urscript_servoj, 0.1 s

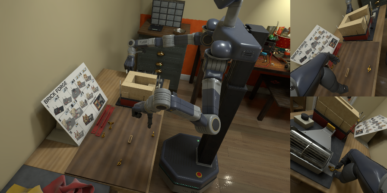R joints 15 72 -78 4 112 -85 -106, 613 -220 35, -6 0 -100, 0 100 0, 0, tips 16 33 124, 17 50 125, 6 44 67, -10 42 59, -22 40 53. L joints 87 52 -46 89 78 -104 -54, 380 460 191, 0 -1 -100, -76 65 0, 80, tips 15 1 124, 24 -94 126, 7 -94 126, -10 -41 66, -21 -39 60. Torso joints 601. Base. Camera 282 1131 832, 12 -80 -59, -98 -20 8
servoj([0.2568, 1.2587, -1.3533, 0.0722, 1.9600, -1.4845, -1.8586]) # right
rq_move(255) # right
set_thumb([0.016, 0.033, 0.124]) # right
set_index([0.017, 0.050, 0.125]) # right
set_middle([0.006, 0.044, 0.067]) # right
set_ring([-0.010, 0.042, 0.059]) # right
set_little([-0.022, 0.040, 0.053]) # right
servoj([1.5190, 0.9091, -0.8034, 1.5494, 1.3593, -1.8144, -0.9479]) # left
rq_move(43) # left
set_thumb([0.015, 0.001, 0.124]) # left
set_index([0.024, -0.094, 0.126]) # left
set_middle([0.007, -0.094, 0.126]) # left
set_ring([-0.010, -0.041, 0.066]) # left
set_little([-0.021, -0.039, 0.060]) # left
set_torso([0.601])
set_base([0.000, 0.000, 0.0000])

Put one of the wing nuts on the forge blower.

servoj([0.2578, 1.2586, -1.3534, 0.0729, 1.9594, -1.4845, -1.8587]) # right
rq_move(218) # right
set_thumb([0.016, 0.022, 0.124]) # right
set_index([0.014, 0.072, 0.126]) # right
set_middle([0.006, 0.044, 0.070]) # right
set_ring([-0.010, 0.041, 0.062]) # right
set_little([-0.021, 0.039, 0.055]) # right
set_thumb([0.015, 0.000, 0.124]) # left
set_little([-0.021, -0.039, 0.059]) # left
set_base([0.000, 0.000, 0.0004])
